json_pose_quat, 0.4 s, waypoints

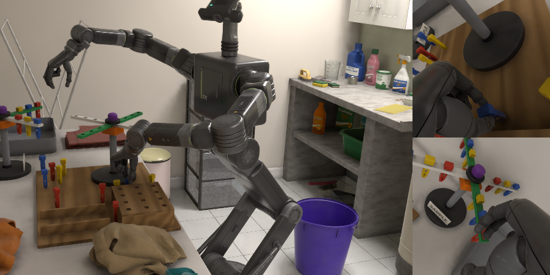R 528 -435 1124, 0 0 -100, 100 0 0, 44, tips 15 18 124, 24 76 126, 6 76 125, -10 40 66, -22 39 60. L 444 64 883, 0 0 -100, -17 99 0, 5, tips 15 -32 125, 16 -60 127, 6 -43 74, -10 -40 66, -21 -40 59. Base. Camera 1043 1523 1542, -51 -81 -30, -85 52 4
{"right": {"position": [0.528, -0.435, 1.124], "rotation": [0.001, -0.706, -0.708, 0.000], "gripper": 0.044, "thumb": [0.015, 0.018, 0.124], "index": [0.024, 0.076, 0.126], "middle": [0.006, 0.076, 0.125], "ring": [-0.010, 0.040, 0.066], "little": [-0.022, 0.039, 0.060]}, "left": {"position": [0.444, 0.064, 0.883], "rotation": [0.002, 0.084, -0.996, -0.001], "gripper": 0.005, "thumb": [0.015, -0.032, 0.125], "index": [0.016, -0.060, 0.127], "middle": [0.006, -0.043, 0.074], "ring": [-0.010, -0.040, 0.066], "little": [-0.021, -0.040, 0.059]}, "base": [0.000, 0.000, 0.000]}

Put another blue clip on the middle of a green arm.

{"right": {"rotation": [0.000, -0.706, -0.708, -0.001], "thumb": [0.015, 0.017, 0.125], "index": [0.024, 0.077, 0.126], "middle": [0.006, 0.077, 0.125], "ring": [-0.010, 0.040, 0.065], "little": [-0.021, 0.039, 0.058]}, "left": {"position": [0.444, 0.064, 0.890], "rotation": [-0.001, 0.077, -0.997, 0.000], "gripper": 0.000, "thumb": [0.017, -0.051, 0.118], "index": [0.019, -0.042, 0.119], "middle": [0.006, -0.043, 0.070], "ring": [-0.010, -0.040, 0.063], "little": [-0.020, -0.040, 0.056]}}
